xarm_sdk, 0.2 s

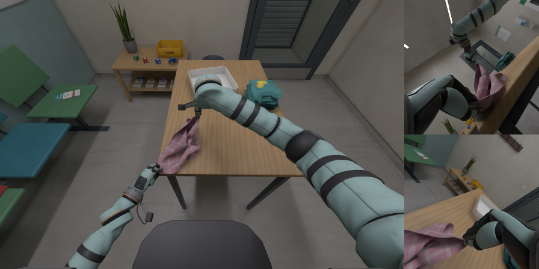R 549 19 968, 0 7 -100, 99 12 1, 0, tips 12 33 105, 18 38 104, 3 39 106. L 362 164 850, 69 -29 -67, -61 26 -74, 0, tips 13 -26 105, 17 -37 104, 3 -37 104. Base. Head 0 48. Camera 115 1 1400, 60 0 -80, 0 -100 0
right.set_servo_cartesian([549.4, 19.1, 967.6, 179.3, -4.1, 96.9])
right.set_gripper_position(0)
right.move_thumb(11.9, 33.1, 104.9)
right.move_index(17.6, 38.0, 104.1)
right.move_middle(3.0, 39.0, 105.6)
left.set_servo_cartesian([361.5, 164.1, 850.4, -131.9, 0.0, -112.9])
left.set_gripper_position(0)
left.move_thumb(12.7, -26.5, 104.6)
left.move_index(17.3, -36.6, 103.5)
left.move_middle(3.4, -37.4, 104.1)
base.move(0.0, 0.0, 0.0)
head.move(0.1, 47.9)

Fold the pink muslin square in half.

right.set_servo_cartesian([549.4, 19.2, 967.7, 179.3, -4.1, 96.9])
right.move_thumb(18.1, 69.5, 83.8)
right.move_index(14.5, 16.9, 91.0)
right.move_middle(5.0, 26.6, 97.7)
left.set_servo_cartesian([366.2, 162.8, 861.2, -135.3, 0.2, -112.9])
left.move_thumb(13.7, -36.5, 101.6)
left.move_index(16.3, -32.6, 101.5)
left.move_middle(3.4, -36.9, 104.6)
